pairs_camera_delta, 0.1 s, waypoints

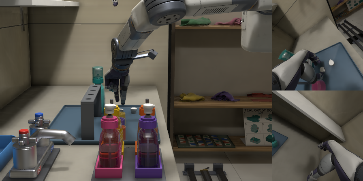R -28 -357 1735, 0 98 19, -99 -3 16, 96, tips 15 -12 123, 21 106 124, 4 106 125, -13 107 122, -28 104 102. L -52 31 1495, -1 98 22, 25 21 -94, 31, tips 15 -24 124, 24 -69 126, 6 -70 126, -10 -40 66, -21 -39 59. Base. Camera 377, 0 -98 -19

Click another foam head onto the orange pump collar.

R: position x=+1 y=+0 z=-1 thumb thumb_x=+0 thumb_y=+0 thumb_z=+0 | L: position x=-3 y=+11 z=+4 rotation rx=+0.3 ry=+0.1 rz=+0.3 grip=+1 thumb thumb_x=+0 thumb_y=+0 thumb_z=+0 ring ring_x=+0 ring_y=+0 ring_z=+0 little little_x=+0 little_y=+0 little_z=-1 | base forward=+0 left=+0 turn_left=+0.0
